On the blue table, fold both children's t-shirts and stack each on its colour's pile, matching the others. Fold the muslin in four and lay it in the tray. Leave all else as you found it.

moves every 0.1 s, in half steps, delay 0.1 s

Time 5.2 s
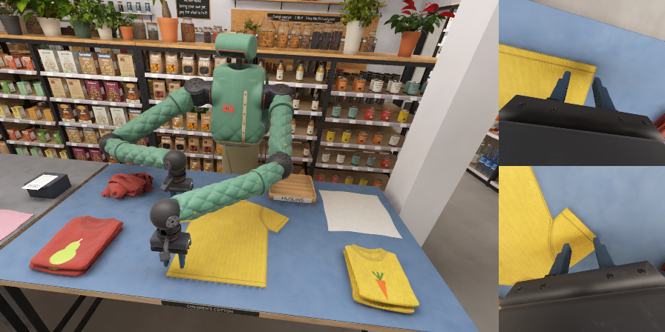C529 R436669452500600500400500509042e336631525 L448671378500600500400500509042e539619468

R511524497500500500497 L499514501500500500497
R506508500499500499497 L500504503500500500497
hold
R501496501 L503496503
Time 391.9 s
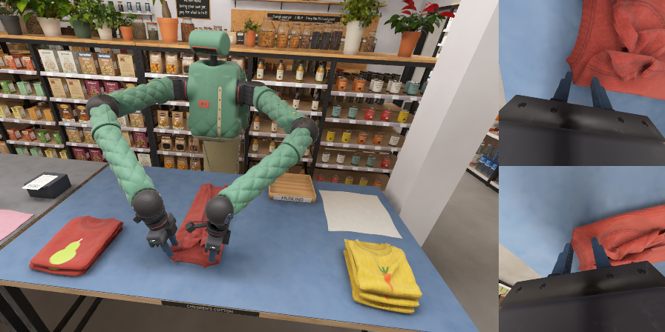C529 R443671395523597505509493599035e357572488 L479671391487599508509493599035e563584484

R497514506 L500514503
R497514506 L501514501
R496512504 L500512500
R496512504 L500512503
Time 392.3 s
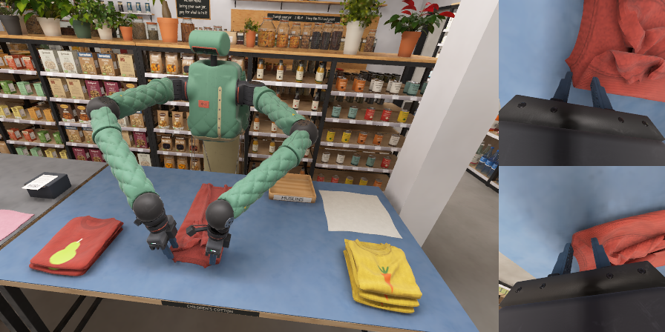C529 R442675395523597505509493599035e357574488 L479675391487599508509493599035e562587484

R496510504 L500510503
R499508504 L500508503
hold
R499502504
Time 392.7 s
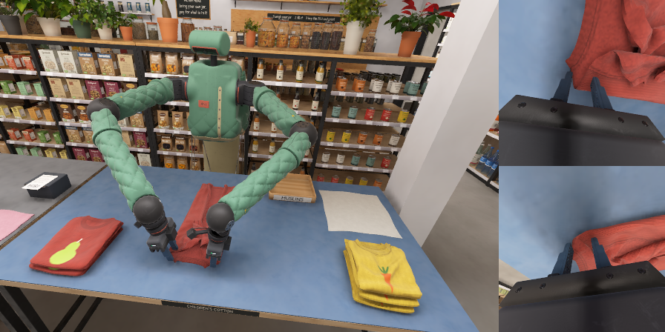C529 R442677395523597505509493599035e357575488 L479677391487599508509493599035e562588484

hold
hold
R497502506500500500495 L499502504500500500494
R499502507500500500490 L499502507500500500490
R499502510 L500502508
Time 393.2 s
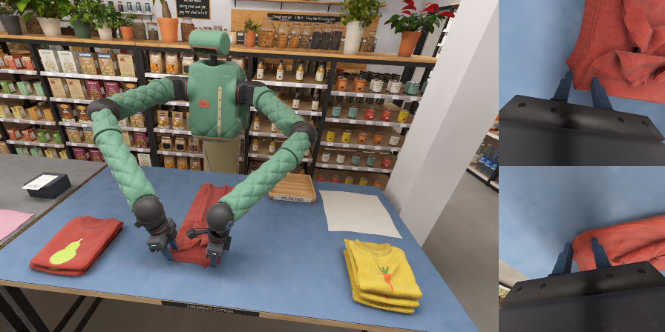C529 R442677396523597505509493599028e357576488 L479677391487599508509493599027e562588484

R499502510500500500492 L500502508500500500492
R500502508 L499502510
R500504508500500500495 L500504508500500500495
R500504511 L499502510
